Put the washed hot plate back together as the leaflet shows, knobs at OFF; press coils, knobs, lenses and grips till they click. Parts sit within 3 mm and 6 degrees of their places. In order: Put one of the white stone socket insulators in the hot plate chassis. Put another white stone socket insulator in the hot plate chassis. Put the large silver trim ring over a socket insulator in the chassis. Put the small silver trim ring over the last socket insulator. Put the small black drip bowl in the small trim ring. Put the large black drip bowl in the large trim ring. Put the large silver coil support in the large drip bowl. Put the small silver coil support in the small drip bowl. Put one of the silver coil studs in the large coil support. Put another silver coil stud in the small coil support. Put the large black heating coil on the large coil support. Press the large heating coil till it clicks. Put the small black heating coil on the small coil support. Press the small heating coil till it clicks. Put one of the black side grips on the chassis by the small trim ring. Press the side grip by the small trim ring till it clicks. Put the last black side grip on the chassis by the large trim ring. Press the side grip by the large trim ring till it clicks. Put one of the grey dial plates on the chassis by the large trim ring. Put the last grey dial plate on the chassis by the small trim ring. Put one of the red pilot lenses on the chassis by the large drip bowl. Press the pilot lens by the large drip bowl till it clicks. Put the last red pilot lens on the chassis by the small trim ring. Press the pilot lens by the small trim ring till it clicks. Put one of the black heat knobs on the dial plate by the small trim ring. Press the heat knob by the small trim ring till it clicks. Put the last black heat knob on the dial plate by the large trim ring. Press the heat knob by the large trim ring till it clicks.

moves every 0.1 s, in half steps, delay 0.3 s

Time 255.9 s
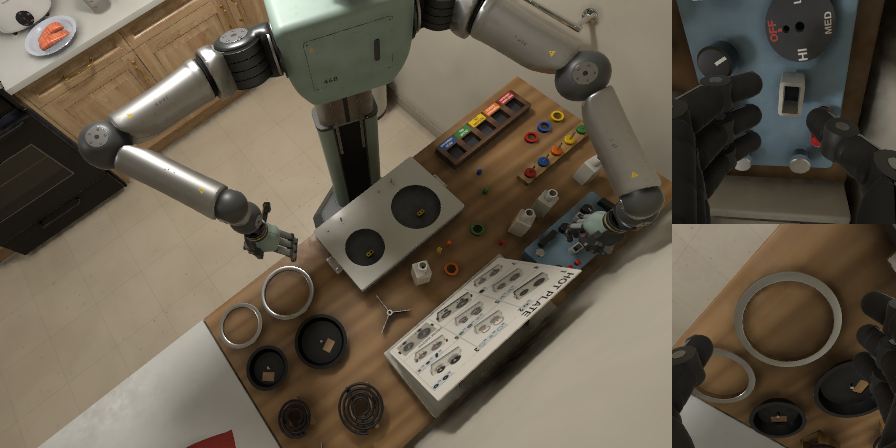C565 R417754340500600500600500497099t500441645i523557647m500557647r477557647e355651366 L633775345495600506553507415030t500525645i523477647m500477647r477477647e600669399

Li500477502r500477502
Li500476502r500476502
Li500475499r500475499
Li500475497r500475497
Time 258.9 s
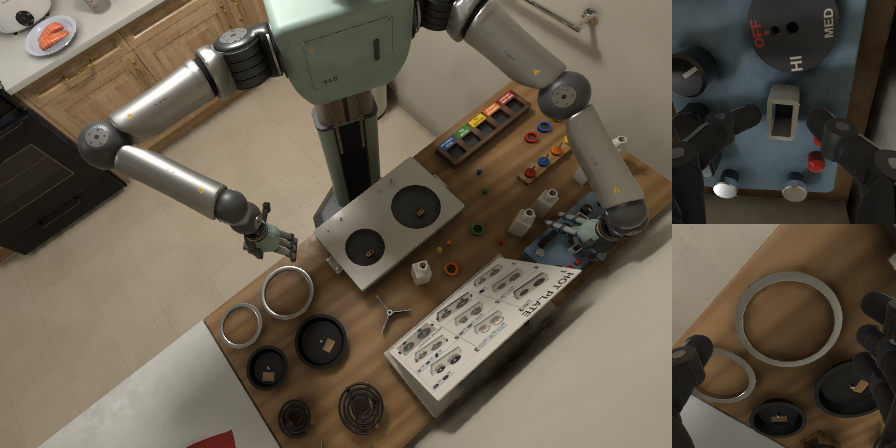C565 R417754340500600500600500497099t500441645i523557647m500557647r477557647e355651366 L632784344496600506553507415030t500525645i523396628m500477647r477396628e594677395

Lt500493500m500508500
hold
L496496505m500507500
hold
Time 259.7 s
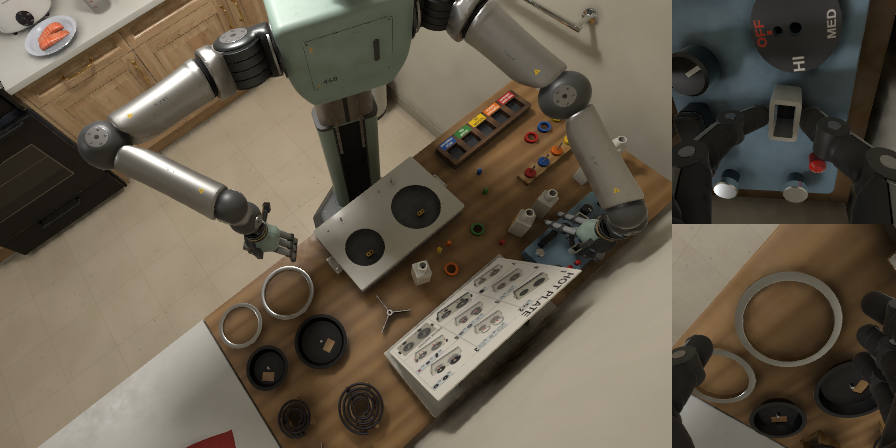C565 R417754340500600500600500497099t500441645i523557647m500557647r477557647e355651366 L632784344496600506554507416018t500519645i523396628m500483647r477396628e594677395

Lt500495498m500509496
Lt500494498m500510496
hold
hold
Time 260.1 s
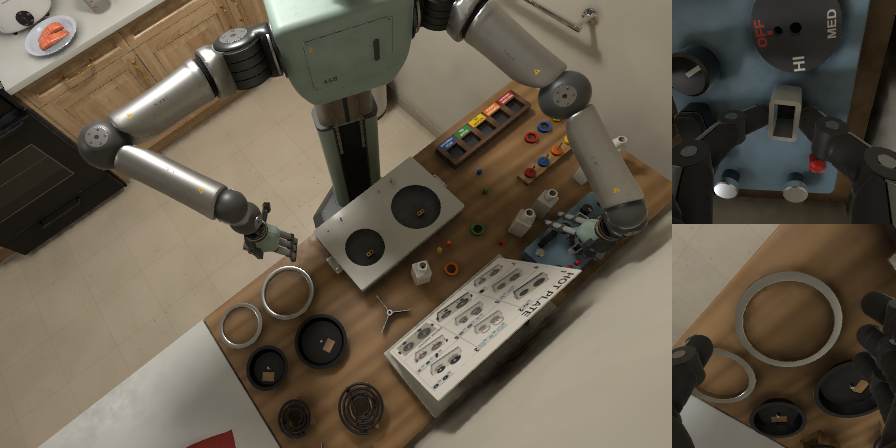C565 R417754340500600500600500497099t500441645i523557647m500557647r477557647e355651366 L632784344496600506554507416016t500518645i523396628m500484647r477396628e594677395

L498476503
L498448503
L498414506
L487394507
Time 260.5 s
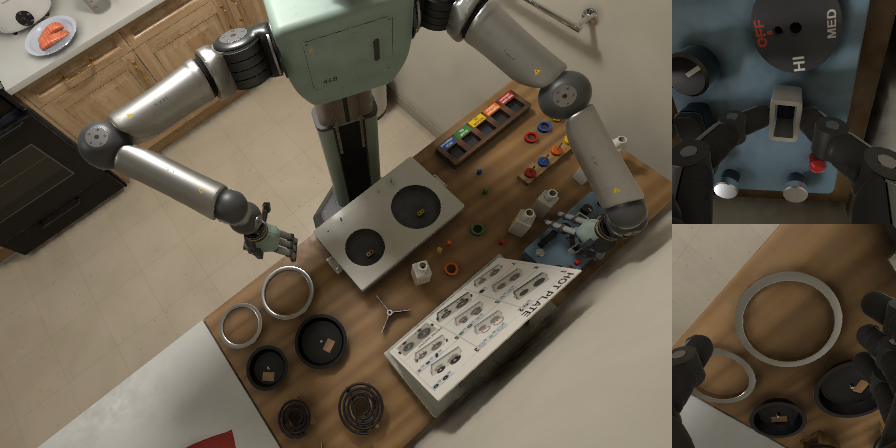C565 R417754340500600500600500497099t500441645i523557647m500557647r477557647e355651366 L632784344496600506554507416016t500518645i523396628m500485647r477396628e595675395

L453406508
L415430507500498500500
L391462506
L379484504
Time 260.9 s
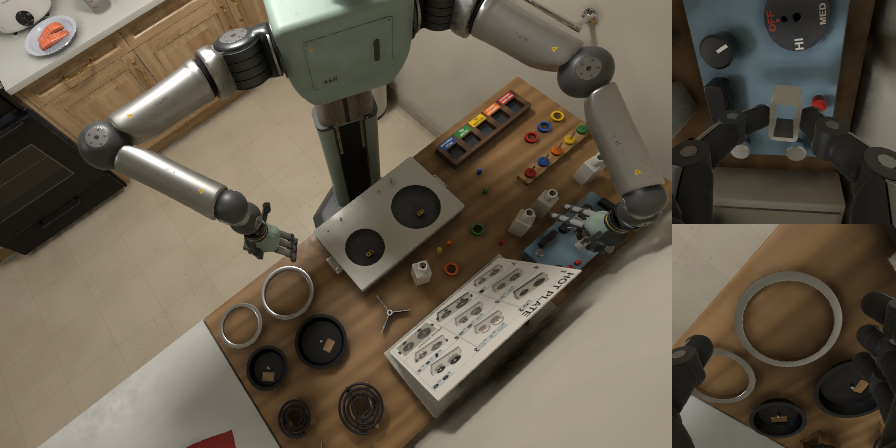C565 R417754340500600500600500497099t500441645i523557647m500557647r477557647e355651366 L630765344497600506554507416016t500518645i523396628m500485647r477396628e605660403

L375496503502498501500
L378498503
Re501500498 L374496505499498502500e488498483
L375496506499498502500
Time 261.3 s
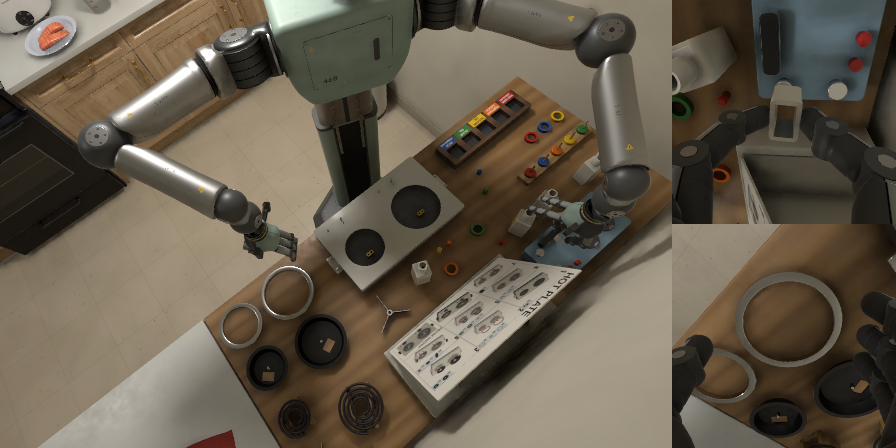C565 R417754340500600500600500497099t500441645i523557647m500557647r477557647e355651366 L607758345497600505555506417016t500518645i523396628m500485647r477396628e608656409

Re502498497 L374494505499498502500e474496465
L377496505500498500500e469488455
L375496503500498500500e461490449
L378496503e457502448
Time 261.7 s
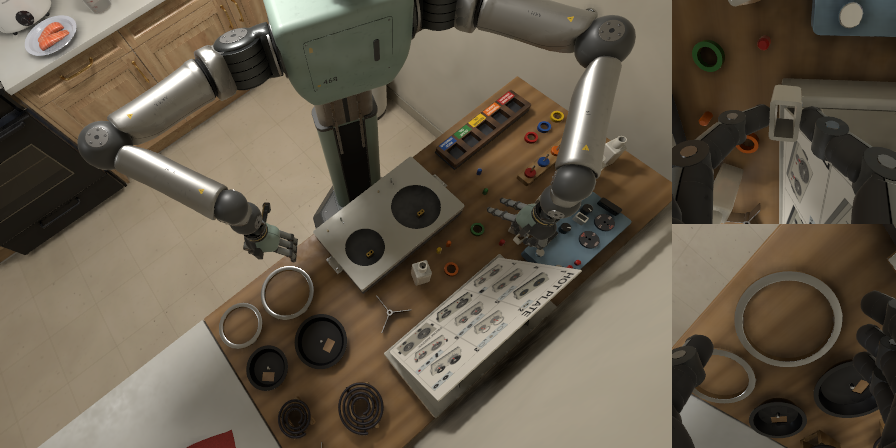C565 R417754340500600500600500497099t500441645i523557647m500557647r477557647e355651366 L580758345496600505557506418016t500518645i523396628m500485647r477396628e605656405

L377494505500498500500e451506446
L378494506500496500500e445502444
L379496504e439488442
L377496505499498502500e425488441
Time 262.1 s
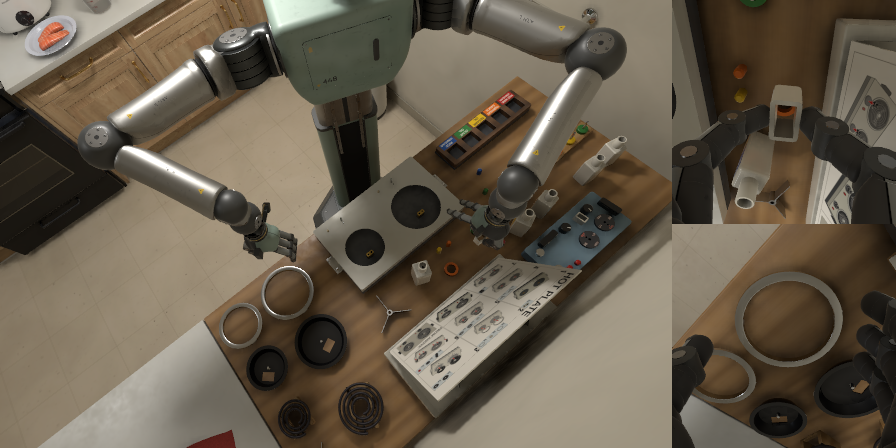C565 R417754340501600500600499497099t500441645i523557647m500557647r477557647e355651366 L553757346497600505558506419016t500518645i523396628m500485647r477396628e596655394

L381494506
L377494505499498502500
L379496504
L378496506499498502500e401490455
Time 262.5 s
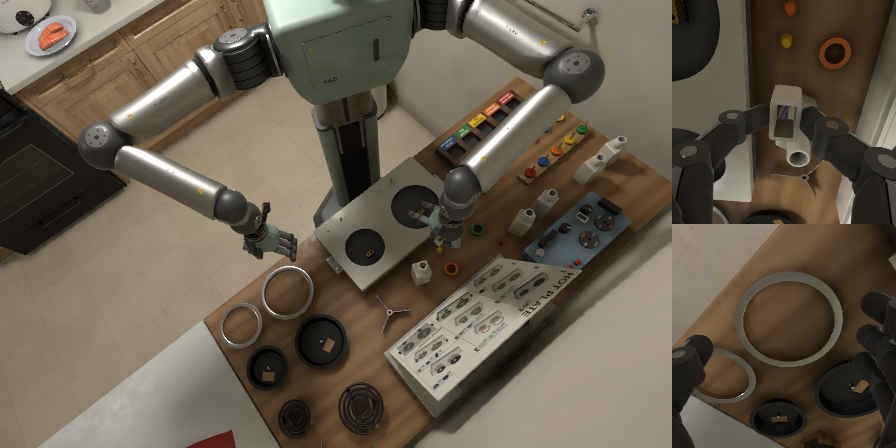C565 R417754340501600500600499497099t500441645i523557647m500557647r477557647e355651366 L527756347497600505559506420016t500518645i523396628m500485647r477396628e581653382

L381500506500498500500e393484459
L387510505500498500500
L415548504
L446582504499498502500
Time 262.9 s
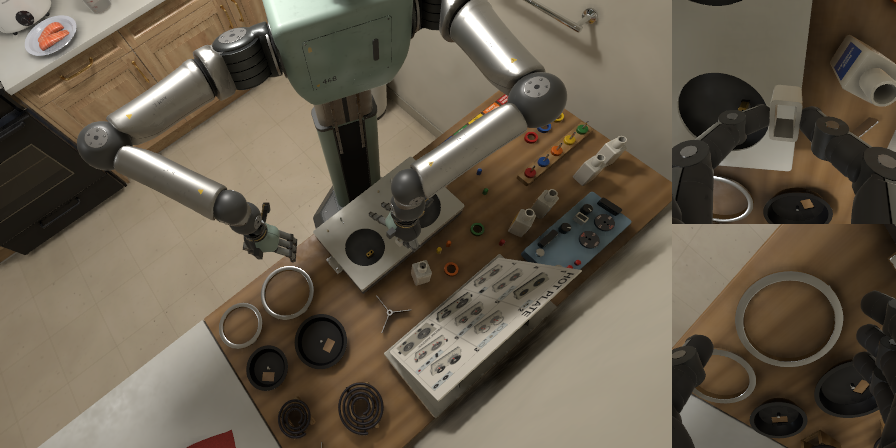C565 R417754340500600500600500497099t500441645i523557647m500557647r477557647e355651366 L500756347497600504561506421016t500518645i523396628m500485647r477396628e560653372

L479590504
L499576502
R503498502 L503544502e495538503
L502514504
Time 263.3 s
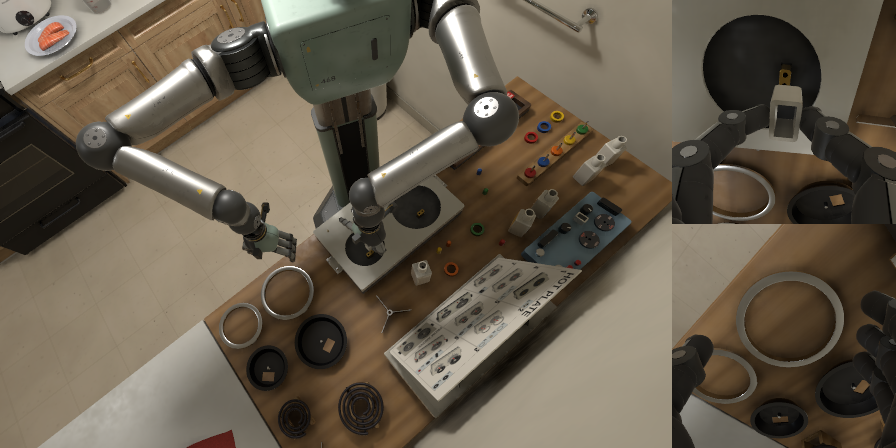C565 R416754340501600500600499497099t500441645i523557647m500557647r477557647e355651366 L483768348497600505562506422016t500518645i523396628m500485647r477396628e547664369

hold
hold
hold
hold
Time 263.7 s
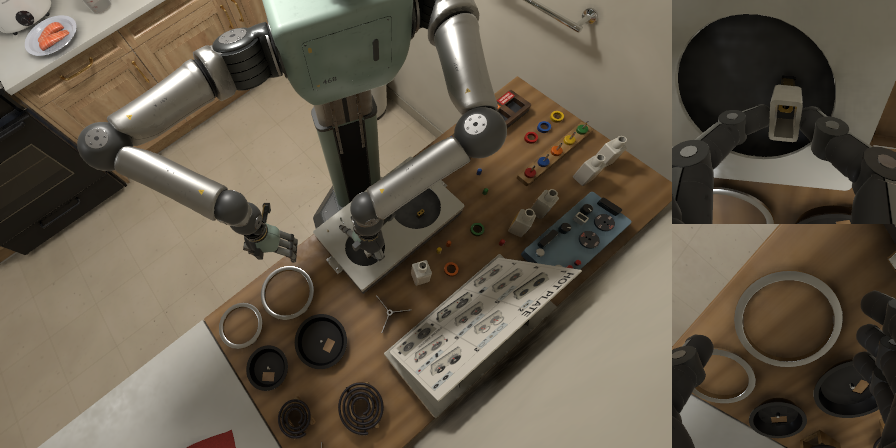C565 R417754340501600500600499497099t500441645i523557647m500557647r477557647e355651366 L483777348496600505562506422016t500518645i523396628m500485647r477396628e546669369

L504498501
L506498499
L504498501
hold
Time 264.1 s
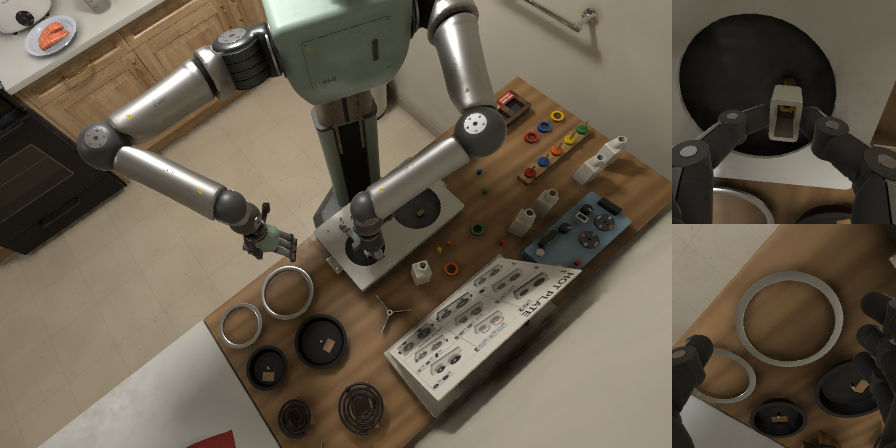C565 R416754340501600500600499497099t500441645i523557647m500557647r477557647e355651366 L483777348496600504562506422016t500518645i523396628m500485647r477396628e546669369

hold
L498506503498496499500
L493514505497494498500
L495510503497496498500
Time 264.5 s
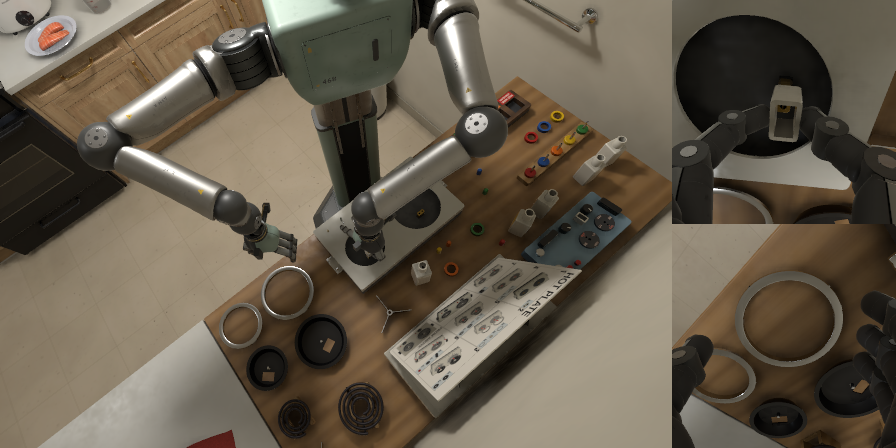C565 R417754340501600500600499497099t500441645i523557647m500557647r477557647e355651366 L484777348496600504562506422016t500518645i523396628m500485647r477396628e547668369

L498502503
hold
hold
L503506502503504502500
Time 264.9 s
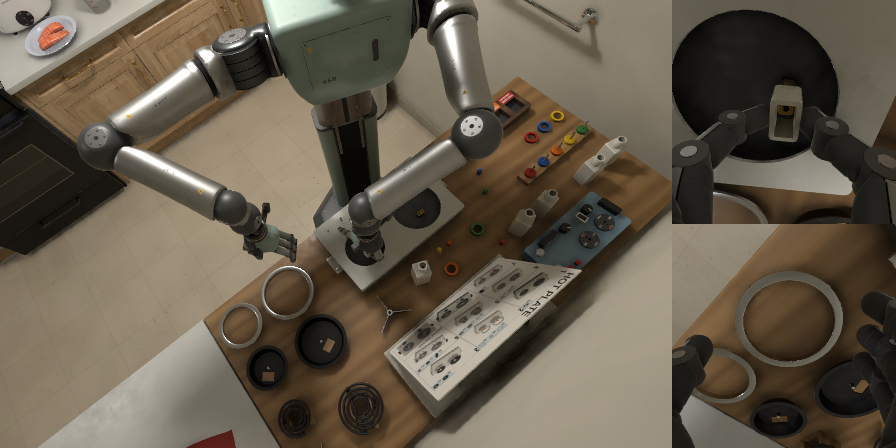C565 R417754340501600500600499497099t500441645i523557647m500557647r477557647e355651366 L483779348498600503564504423016t500518645i523396628m500485647r477396628e545670369

L504512501505508504500
L504518501
L503520502502502501500
L502520504
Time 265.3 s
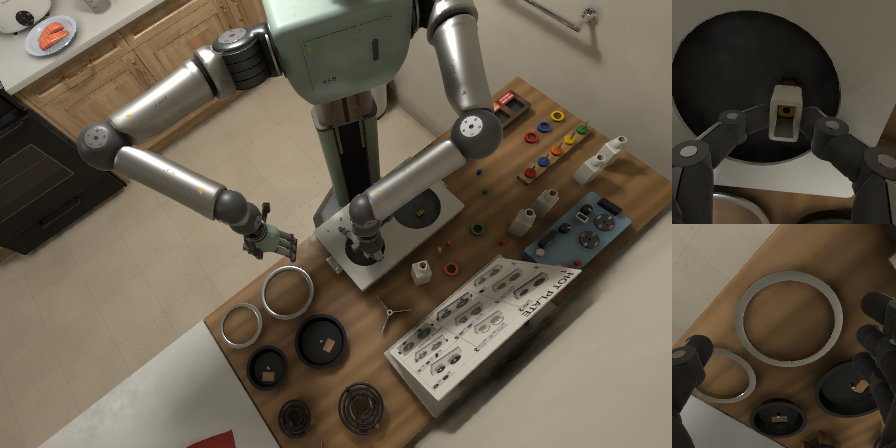C565 R417754340501600500600499497099t500441645i523557647m500557647r477557647e355651366 L483780348496600505562506422016t500518645i523396628m500485647r477396628e545671369

L500518503
L500510503
hold
hold
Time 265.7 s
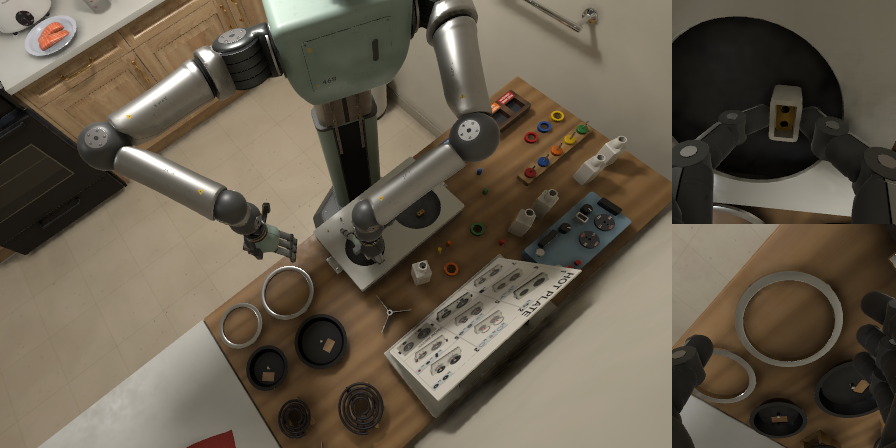C565 R417754340501600500600499497099t500441645i523557647m500557647r477557647e355651366 L483785348496600506561507421016t500518645i523396628m500485647r477396628e544674370

Lt500505500m500492500
Lt500507500
Lt500510500m500493499
Lt500510500m500495500
L504500501m500499500
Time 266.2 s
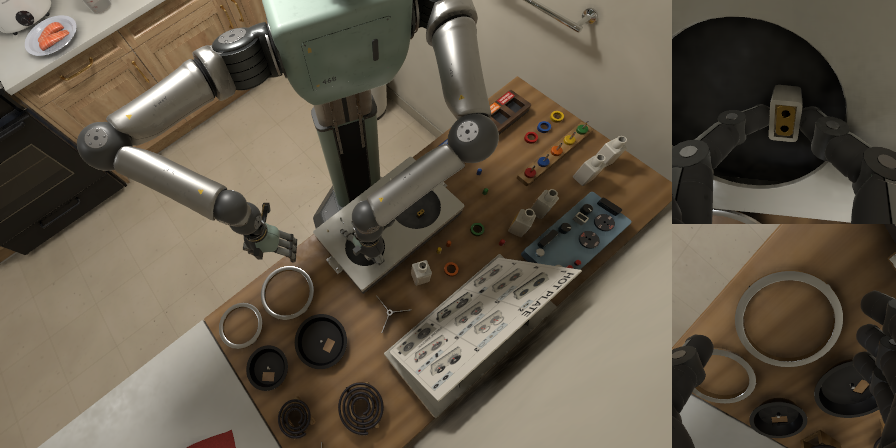C565 R417754340501600500600499497099t500441645i523557647m500557647r477557647e355651366 L483785348496600505561507421020t500520645i523396628m500482647r477396628e544674370

Lt500506501m500501501
Lt500502501
Lt500499502
Lt500496503m500501500
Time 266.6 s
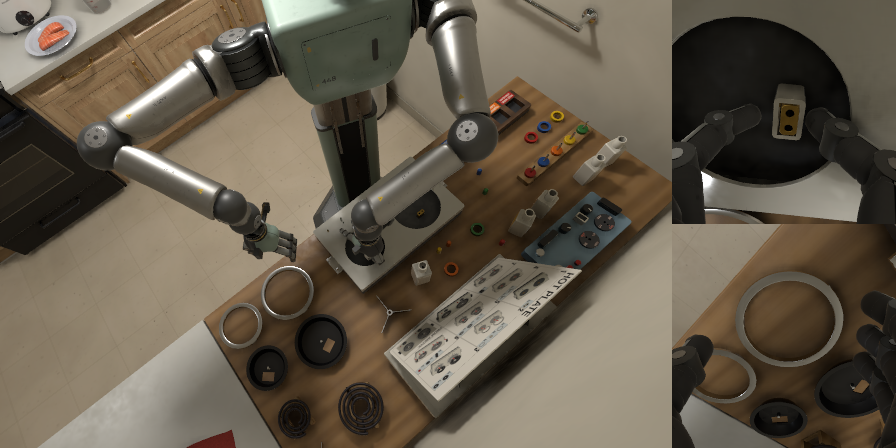C565 R416754340501600500600499497099t500441645i523557647m500557647r477557647e355651366 L482785348496600505561507421030t500525644i523396628m500477647r477396628e544674370

Lt500495503
Lt500496502
Lt500498500
Lt500501498
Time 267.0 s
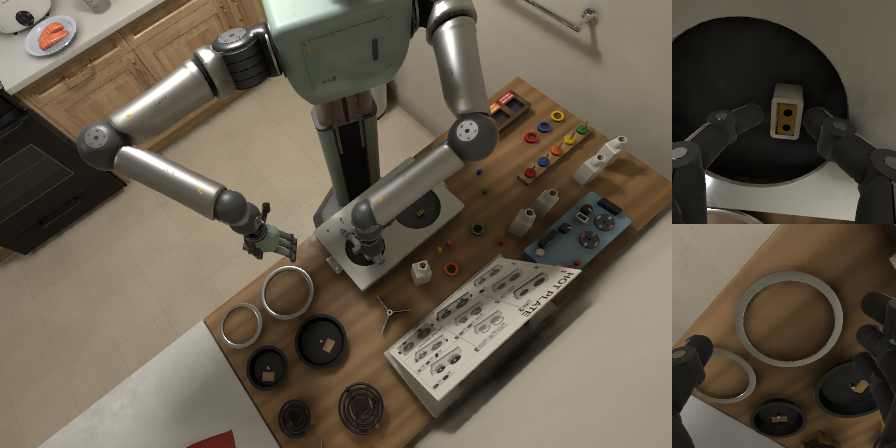C565 R417754340501600500600499497099t500441645i523557647m500557647r477557647e355651366 L483785348496600505561506421027t500522646i523396628m500478647r477396628e544674370

Lt500504496
L499498504t500508496
Lt500508496
L500500503t500509498
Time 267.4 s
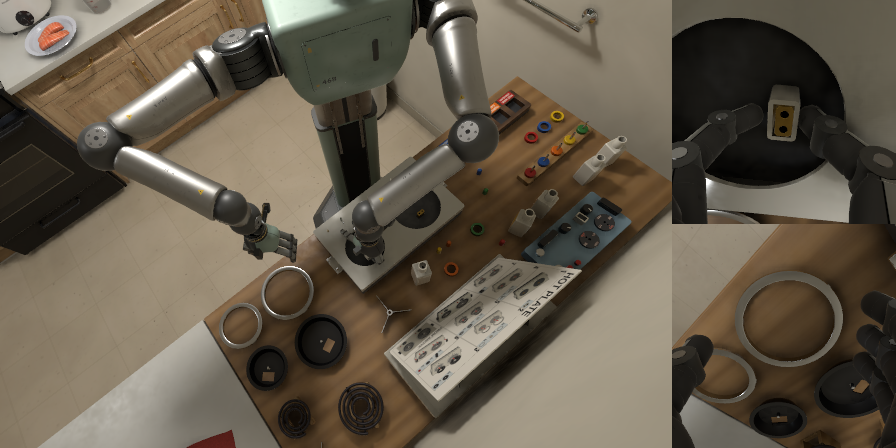C565 R417754340501600500600499497099t500441645i523557647m500557647r477557647e355651366 L483785348496600505561507421023t500519646i523396628m500478647r477396628e544674370

Lt500507501
Lt500504504
hold
Rt500505500i500498500m500498500r500498500 L504480498
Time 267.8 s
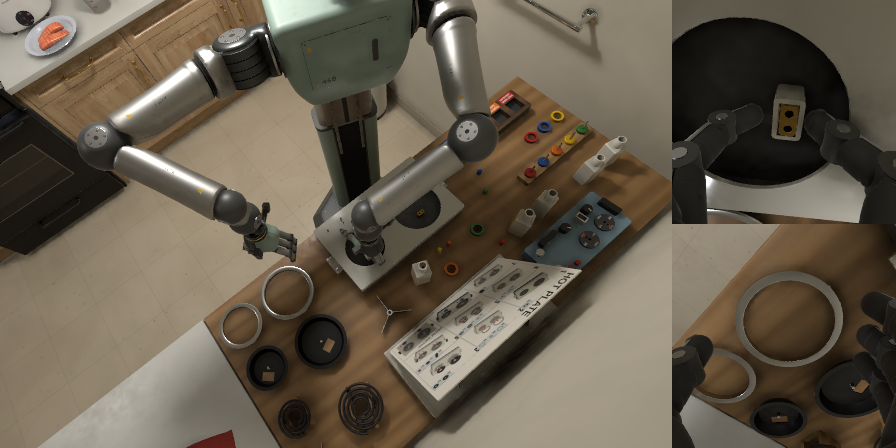C565 R416754340501600500600499497099t500441645i523557647m500557647r477557647e355651366 L482785348496600505561507421029t500524642i523396628m500478647r477396628e544674370

Rt500508500i500494500m500494500r500494500 L503446500
Rt500511500i500491500m500491500r500491500 L522426505500486500500
Rt500509500i500490500m500490500r500490500 L561432513500462497500
Rt500507500i500489500m500489500r500489500 L596450517501444496500m500499499
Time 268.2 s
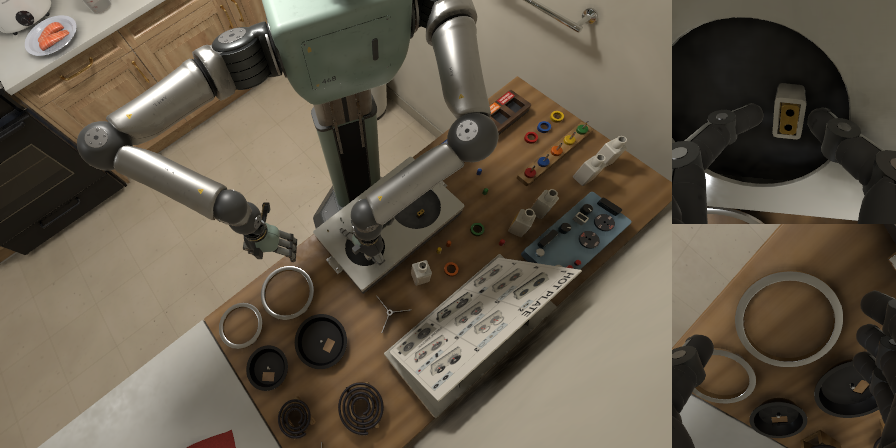C565 R417754340501600500600499497098t500442645i523557647m500557647r477557647e355651366 L483784348496600505561506421031t500526645i523396628m500478647r477396628e544673370

Rt500505500i500489500m500489500r500489500 L616468520501434496500e602482529
Rt500505500i500489500m500489500r500489500 L622480520500434497500m500499500
Rt500506500i500489500m500489500r500489500 L626482518498432496500
Rt500507500i500489500m500489500r500489500 L625482519499432494500
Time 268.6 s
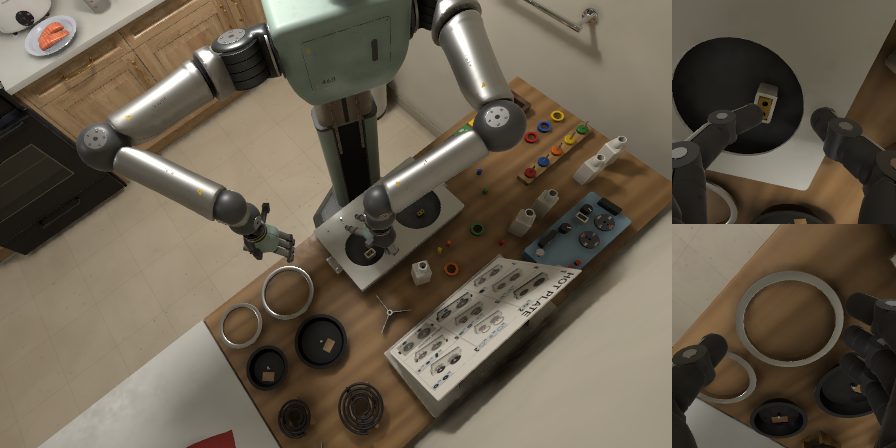C565 R416754340501600500600499497074t500453645i523544647m500544647r477544647e355651366 L497769350497600504582505444032t500528646i523396628m500478647r477396628e564665373

Rt500508500i500488500m500488500r500488500 L624480521501430496500
Rt500510500i500488500m500488500r500488500 L624480521500430497500e591488569
Rt500511500i500494500m500494500r500494500 L625482519498432496500e584486574
Rt500512499i500494499m500494499r500494499 L625482519498432496500e575488577
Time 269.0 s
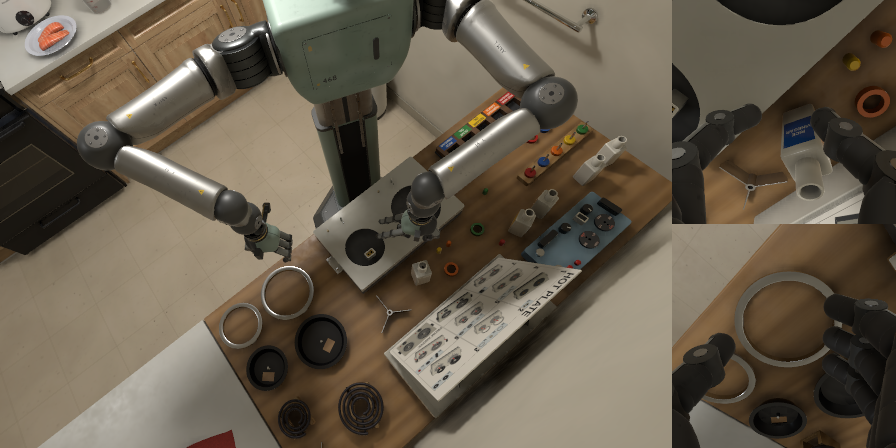C565 R417755340501600500600499497055t500459645i523531647m500531647r477531647e355650366 L524765353498600502600502491033t500528646i523396628m500477647r477396628e587664386

Rt500513499 L626480521498430496500e566488578
Rt500509497i500493498m500493498r500493498 L626480521498430499500e561486581
Rt500501500i500499500m500499500r500499500 L622482520498432499500
Rt500501501 L622480520497434498500
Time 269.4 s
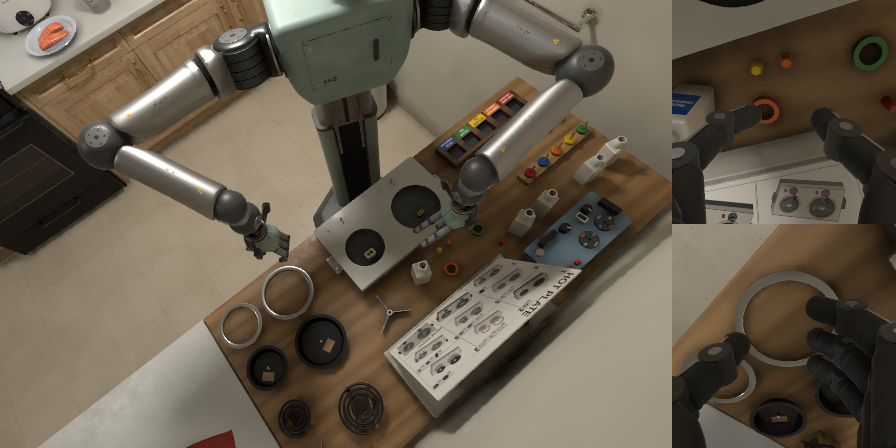C565 R417754340501600500600499497033t500471645i523522647m500522647r477522647e355651366 L551762357500600501591500542033t500528646i523396628m500477647r477396628e604661403

Rt500502500i500499500m500499500r500499500 L625480519497432498500
Rt500518494i500491497m500491497r500491497 L625480519497432498500
Rt500501500i500501500m500501500r500501500 L625480519497430498500e523494561
Rt500498501 L620482518496432499500e519490553
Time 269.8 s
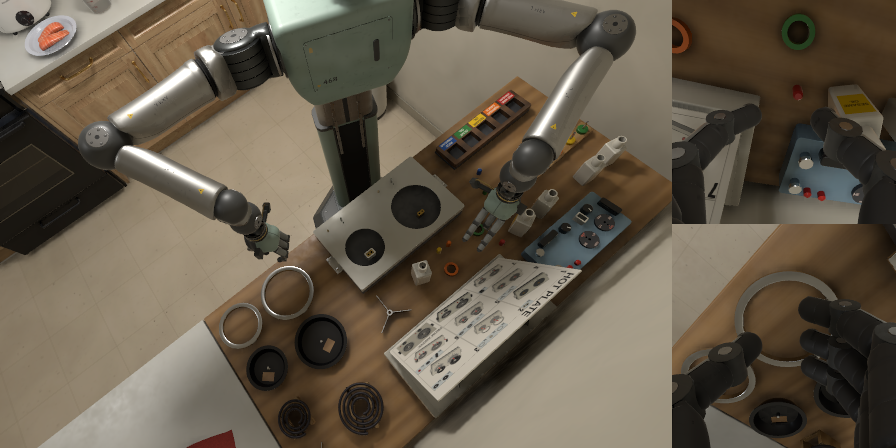C565 R417754340501600500600499497026t500475644i523519646m500519646r477519646e355651366 L574758360501600500563500577033t500528646i523396628m500477647r477396628e613659417

Rt500494503 L622480520496432499500
L622480520496432499500
L622480520496430499500
L620490518496430499500
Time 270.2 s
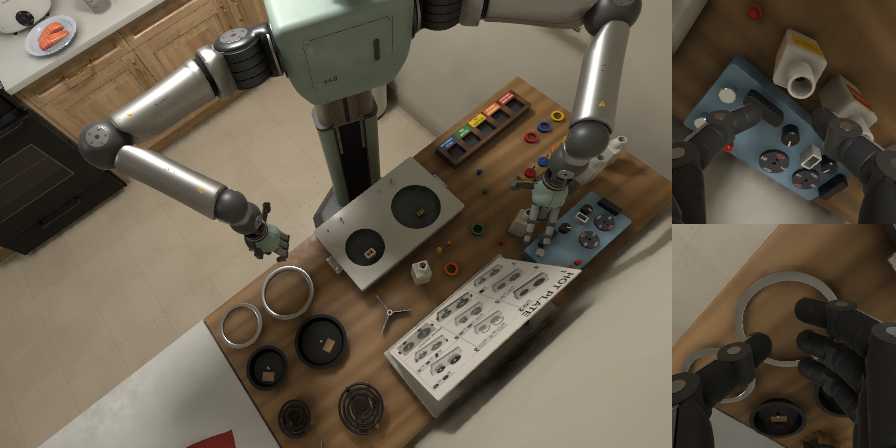C565 R417754340500600500600499497021t500480644i523518646m500518646r477518646e355651366 L605754364502600498510502599033t500528646i523396628m500477647r477396628e619658434

L615510519494432501500
L593546515494436501500
L554586509496446499500e496526476
L520604503498466499500
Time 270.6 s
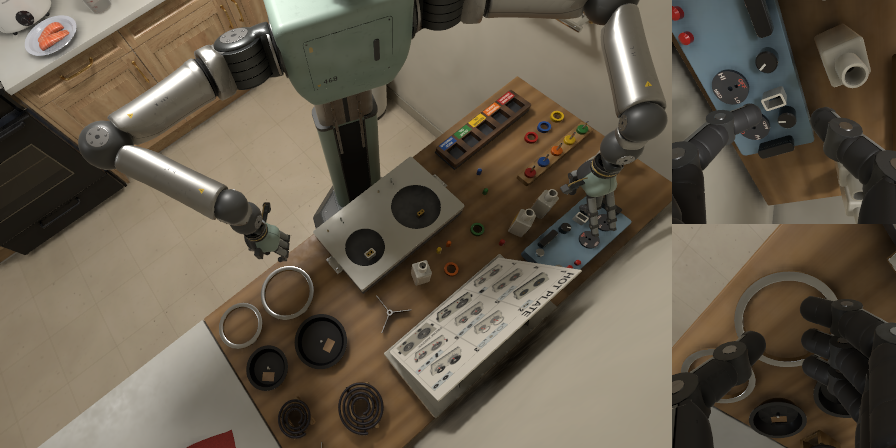C565 R417754340500600500600500497024t500478645i523520646m500520646r477520646e355651366 L631751367503600496459505591033t500528646i523396628m500477647r477396628e620659440

L503592500498486499500
L497564500
L496528502
hold
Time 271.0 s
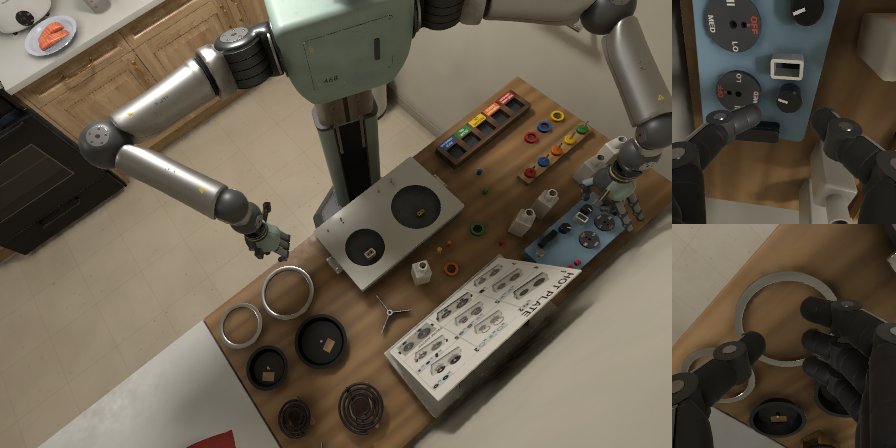C565 R417754340500600500600500497024t500478645i523520646m500520646r477520646e355651366 L642767369504600496432506573033t500528646i523396628m500477647r477396628e619663436

hold
hold
hold
hold
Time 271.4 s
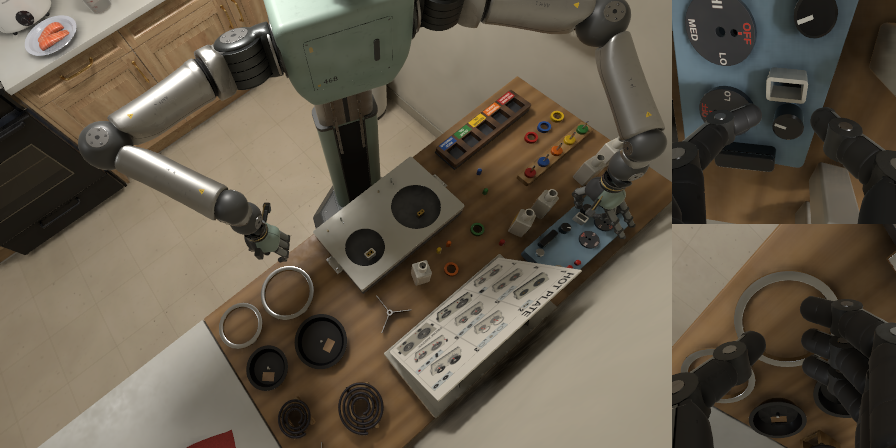C565 R417754340500600500600500497024t500478645i523520646m500520646r477520646e355651366 L642776369504600495431506572033t500528646i523396628m500477647r477396628e618667434

R497500500 L497498498
L494496498
L496496499
hold
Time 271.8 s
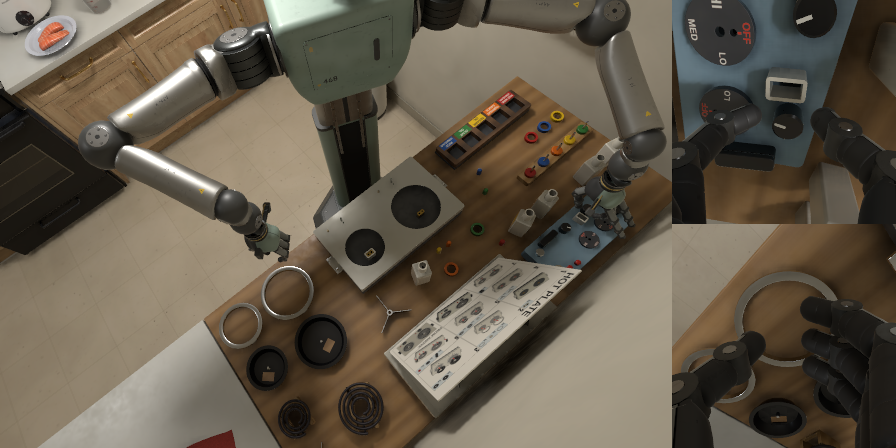C565 R417754340500600500600500497024t500478645i523520646m500520646r477520646e355651366 L642776369505600495431507572033t500528646i523396628m500477647r477396628e618667434

hold
Lt500508499m500494500
Lt500505499
Lt500503499
hold
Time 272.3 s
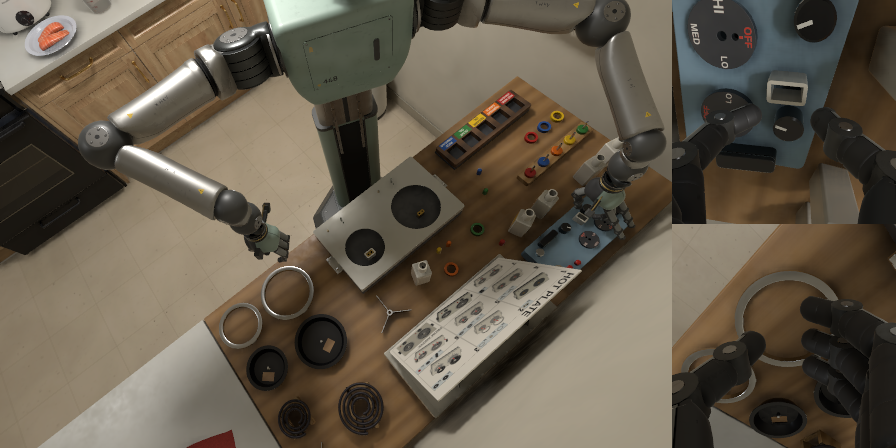C565 R417754340500600500600500497024t500478645i523520646m500520646r477520646e355651366 L642775368505600495431507572033t500528646i523396628m500477647r477396628e618667434

Lt500499500
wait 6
L499498504
hold
hold
hold
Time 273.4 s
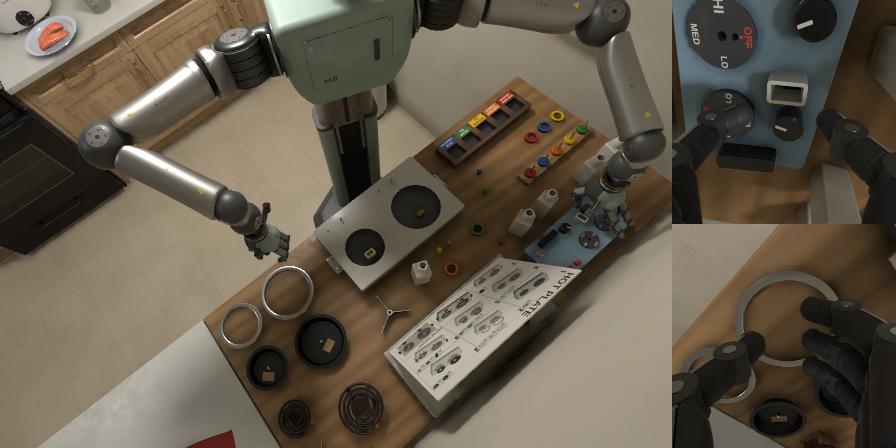C565 R417754340500600500600500497024t500478645i523520646m500520646r477520646e355651366 L642775368504600495431507572043t500531645i523396628m500471647r477396628e618667434

L496514499
L495530496498502499500
L497532498
L497524500
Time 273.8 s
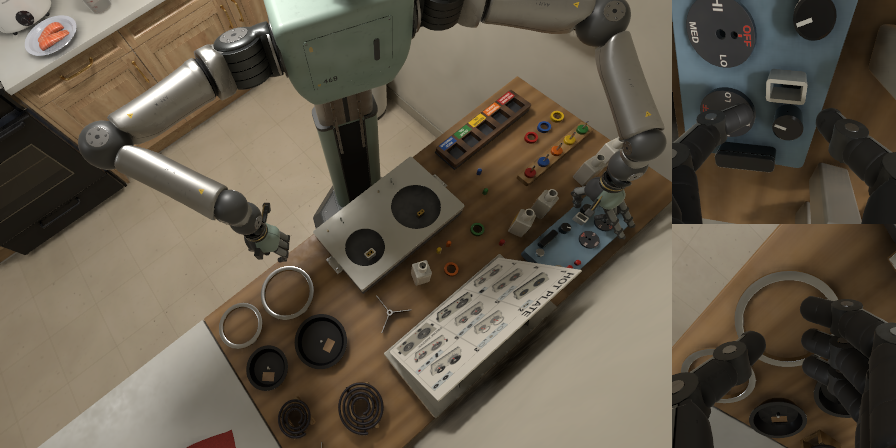C565 R417754340500600500600500497024t500478645i523520646m500520646r477520646e355651366 L641777368504600495431506572043t500531645i523396628m500471647r477396628e618668433

L499518502
L499516502
L498510503
hold
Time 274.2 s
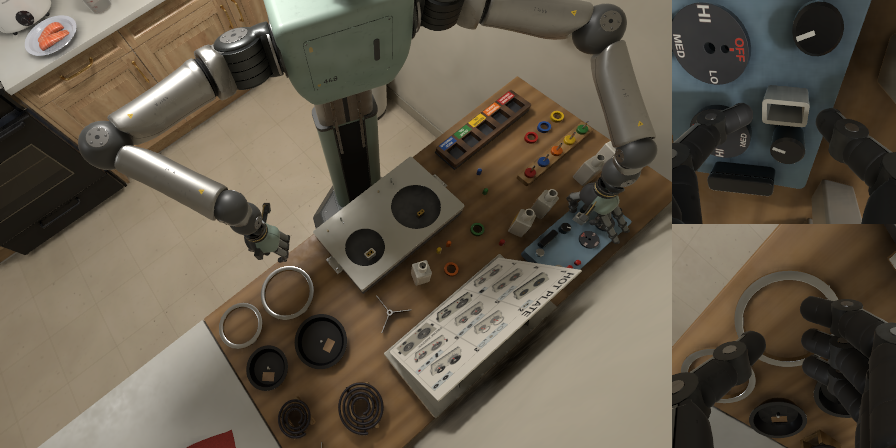C565 R417754340500600500600500497024t500478645i523520646m500520646r477520646e355651366 L641783367505600495432507573043t500531645i523396628m500471647r477396628e617671431

hold
L499498502
Lt500493500m500509500
hold
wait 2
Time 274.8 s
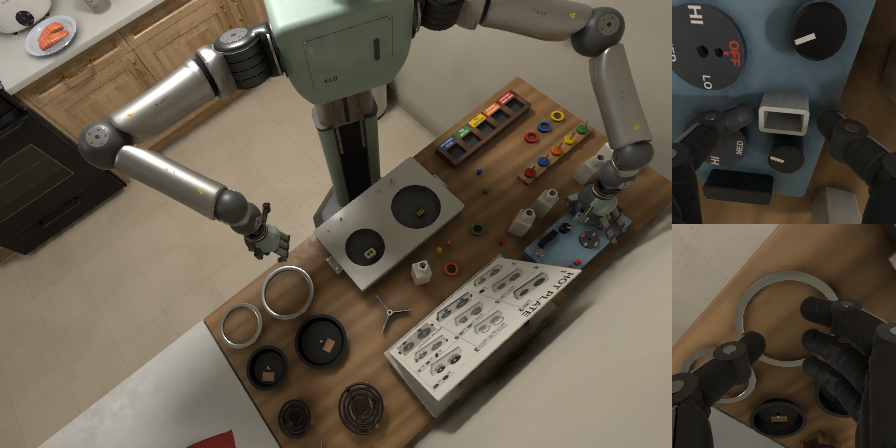C565 R417754340500600500600500497024t500478645i523520646m500520646r477520646e355651366 L641785368505600495432507573042t500531645i523396628m500471647r477396628e617672431

Lt500497500m500504499
Lt500496500m500506498
Lt500495500m500508498
Lt500494499m500510497
Lm500511497
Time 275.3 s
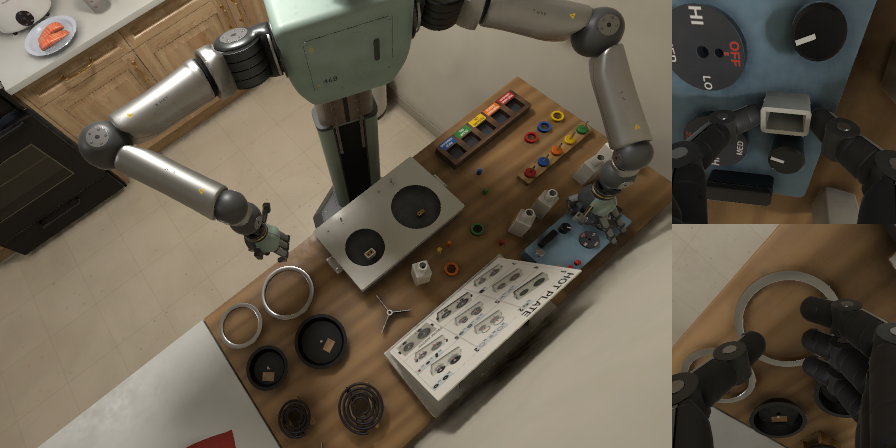C565 R417754340500600500600500497024t500478645i523520646m500520646r477520646e355651366 L641785368505600495432507573029t500525645i523396628m500479647r477396628e617672431

Lt500493498m500512497
hold
L499498502
hold
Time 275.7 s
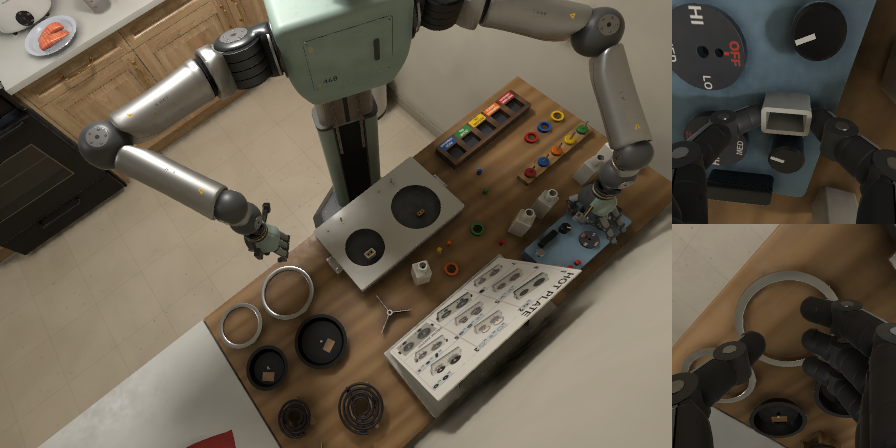C565 R417754340500600500600500497024t500478645i523520646m500520646r477520646e355651366 L641785368505600495432507573028t500525646i523396628m500479647r477396628e617672431

L499494502
L499472502
L499444502
L496408502500504500500e510456523
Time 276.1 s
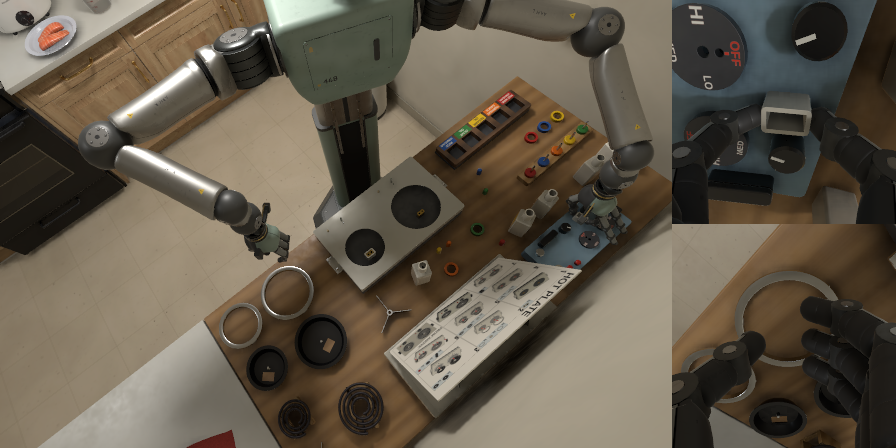C565 R417754340500600500600500497024t500478645i523520646m500520646r477520646e355651366 L641784367505600495432507573028t500525646i523396628m500480647r477396628e617672431

L489386504500512500500
L462388506502526501500
L431408510504540501500
L399448512504546501500
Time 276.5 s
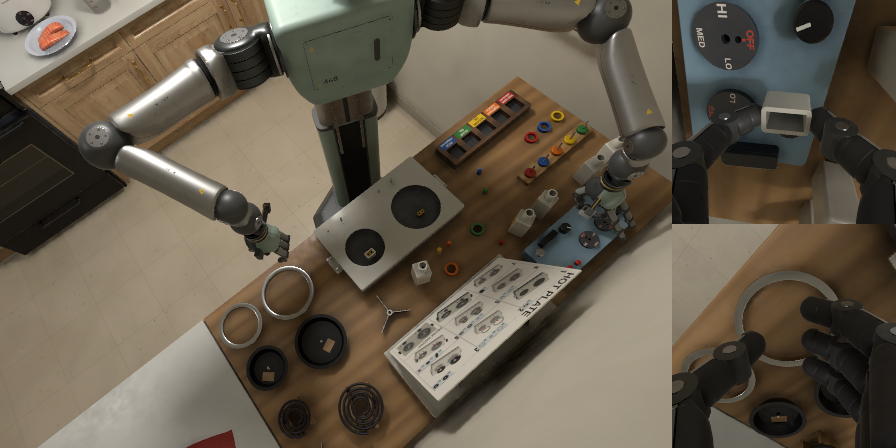C565 R417754340500600500600500497024t500478645i523520646m500520646r477520646e355651366 L641767368505600494435508575028t500525646i523396628m500480647r477396628e619663437

L380488513503548500500
L372506514503548500500e500498500
L372510514503548502500e498496483
L372510514503548502500
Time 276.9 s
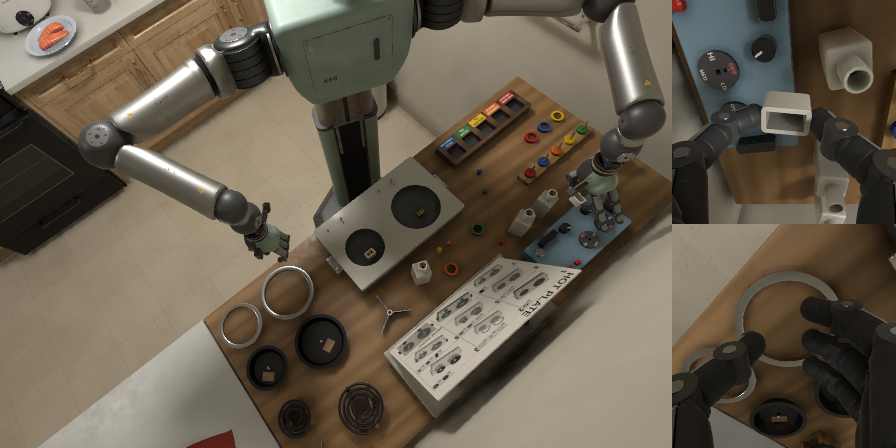C565 R417754340500600500600500497024t500478645i523520646m500520646r477520646e355651366 L621755370503600495462506592028t500525646i523396628m500480647r477396628e620660443

L374510515502546501500
L371510515502546501500
R499498502 L372508514500548503500
L372508514500548503500
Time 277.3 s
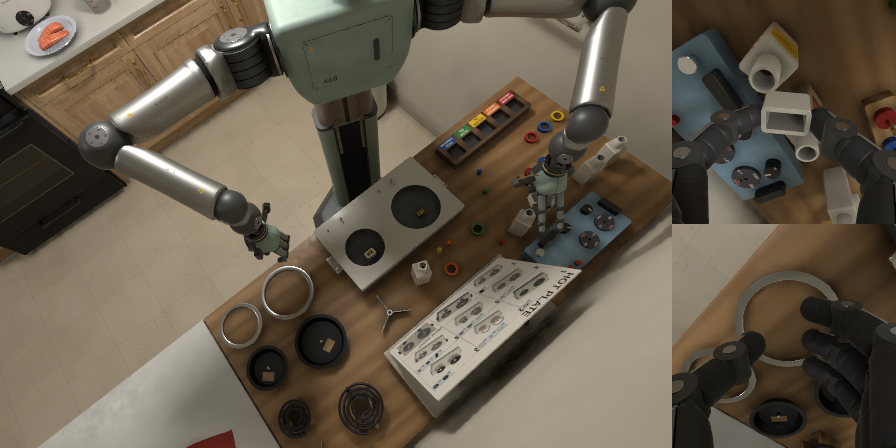C565 R417754340500600500600500497024t500478645i523520646m500520646r477520646e355651366 L593757373501600496497505600028t500525646i523396628m500480647r477396628e620660439

L373508512500546503500e477508426
L372510514500546503500e467508413
L374508515499546502500e459506407
L371508515499548502500e443500394
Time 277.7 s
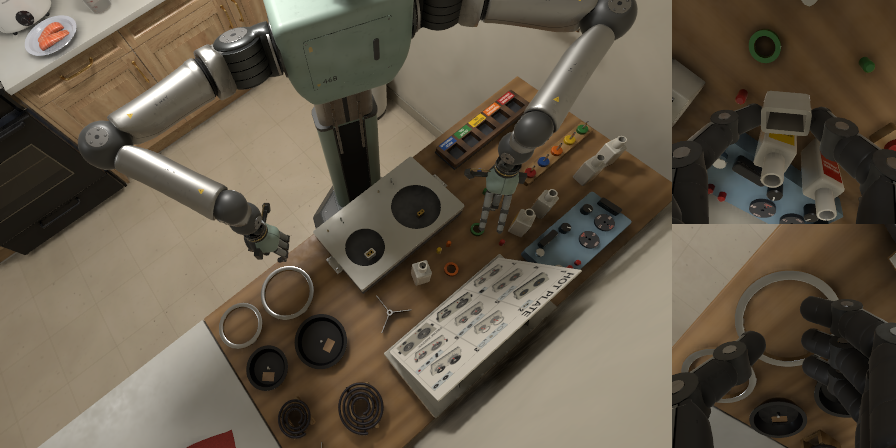C565 R417754340500600500600500497024t500478645i523520646m500520646r477520646e355651366 L565759376498600496532504595028t500525646i523396628m500480647r477396628e616662426

L376510512499546502500e433502394
L383530512499548502500e425520401
L405552514499544502500
L444568510500530503500
